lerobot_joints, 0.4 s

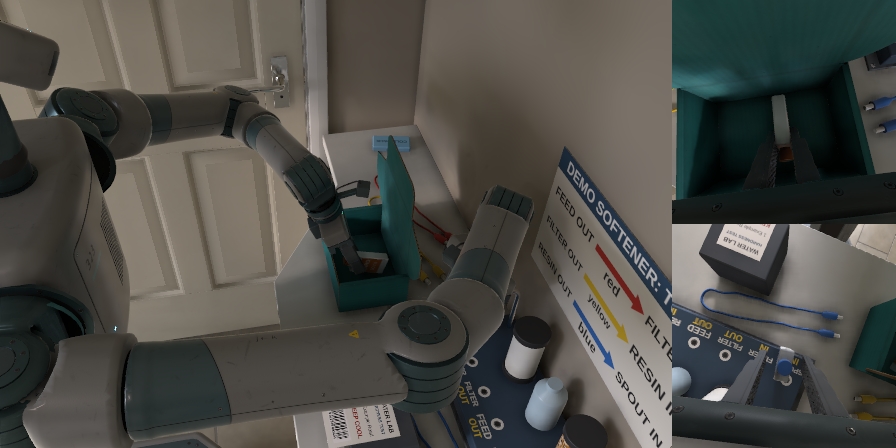R joints 87 5 -97 61 -80 92 -139, 656 -2 96, -23 -6 -97, -25 97 0, 53. L joints 50 49 -66 130 45 -93 71, 537 233 39, 37 0 -93, 1 -100 0, 20. Torso joints 758. Base. Camera 344 -628 978, 12 72 -68, 98 -17 0
{"right_j1.pos": 87.0, "right_j2.pos": 5.4, "right_j3.pos": -97.1, "right_j4.pos": 61.4, "right_j5.pos": -80.0, "right_j6.pos": 92.3, "right_j7.pos": -138.9, "right_grip.pos": 42, "left_j1.pos": 50.4, "left_j2.pos": 48.9, "left_j3.pos": -66.4, "left_j4.pos": 129.6, "left_j5.pos": 44.5, "left_j6.pos": -93.1, "left_j7.pos": 71.3, "left_grip.pos": 16, "t1.pos": 757.5, "forward.pos": 0.0, "left.pos": 0.0, "turn_left.pos": 0.0}

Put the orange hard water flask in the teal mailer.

{"right_j1.pos": 87.0, "right_j2.pos": 5.4, "right_j3.pos": -97.1, "right_j4.pos": 61.5, "right_j5.pos": -80.0, "right_j6.pos": 92.3, "right_j7.pos": -138.9, "right_grip.pos": 42, "left_j1.pos": 49.9, "left_j2.pos": 48.8, "left_j3.pos": -68.0, "left_j4.pos": 127.9, "left_j5.pos": 44.5, "left_j6.pos": -91.3, "left_j7.pos": 71.1, "left_grip.pos": 13, "t1.pos": 757.8, "forward.pos": 0.0, "left.pos": 0.0, "turn_left.pos": 0.0}
